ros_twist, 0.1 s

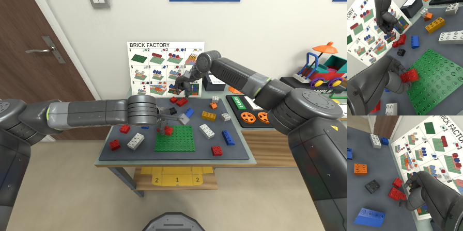R 692 -47 73, 0 0 -100, 70 71 0, 24, tips 15 20 124, 16 74 125, 6 44 74, -10 40 66, -21 39 60. L 490 39 43, 0 0 -100, -98 21 0, 15, tips 15 -27 124, 16 -68 125, 6 -44 63, -10 -42 56, -22 -41 51. Base. Head 0 34. Camera 184 0 436, 70 0 -72, 0 -100 0

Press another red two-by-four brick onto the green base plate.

right_twist: {linear: {x: 0.000, y: 0.000, z: 0.000}, angular: {x: 0.00, y: 0.00, z: 0.00}}
right_gripper: {position: 0.024}
right_thumb: {thumb_x: 0.000, thumb_y: 0.000, thumb_z: 0.000}
right_index: {index_x: 0.000, index_y: 0.000, index_z: 0.000}
right_middle: {middle_x: 0.000, middle_y: 0.000, middle_z: 0.000}
right_ring: {ring_x: 0.000, ring_y: 0.000, ring_z: 0.000}
right_little: {little_x: 0.000, little_y: 0.000, little_z: 0.000}
left_twist: {linear: {x: 0.001, y: 0.000, z: 0.026}, angular: {x: 0.00, y: 0.00, z: 0.00}}
left_gripper: {position: 0.000}
left_thumb: {thumb_x: 0.000, thumb_y: 0.000, thumb_z: 0.000}
left_index: {index_x: 0.000, index_y: 0.000, index_z: 0.000}
left_middle: {middle_x: 0.000, middle_y: 0.000, middle_z: 0.000}
left_ring: {ring_x: 0.000, ring_y: 0.000, ring_z: 0.000}
left_little: {little_x: 0.000, little_y: 0.000, little_z: 0.000}
cmd_vel: {linear: {x: 0.000, y: 0.000}, angular: {z: 0.00}}
head: {pan: 0.00, tilt: 0.00}
